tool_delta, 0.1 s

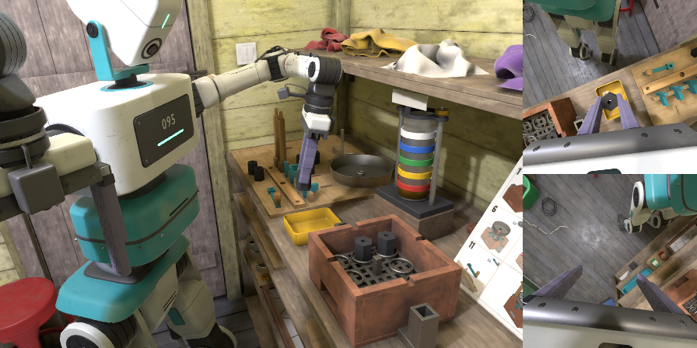R -232 266 317, 0 100 0, 61 0 79, 128. L 78 386 870, -22 98 1, -2 -2 100, 33. Base. Camera 1403, -3 40 92, 100 7 0

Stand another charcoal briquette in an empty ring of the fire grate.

R500500500500500500500 L487450486502499495489 B500500500
